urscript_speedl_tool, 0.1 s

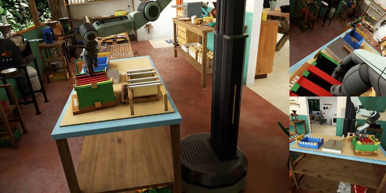R -336 386 1242, -1 100 -8, -26 7 96, 14, tips 19 38 149, 31 71 150, 8 72 150, -13 51 68. Base. Camera 1403, -3 40 91, 100 8 0

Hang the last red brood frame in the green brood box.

speedl(in_tool([0.000, 0.000, 0.000, 0.00, 0.00, 0.00]), a=5)
rq_move(222)
set_thumb([0.000, 0.000, 0.000])
set_index([0.000, 0.000, 0.000])
set_middle([0.000, 0.000, 0.000])
set_ring([0.000, 0.000, 0.000])
set_base([0.000, 0.000, 0.00])
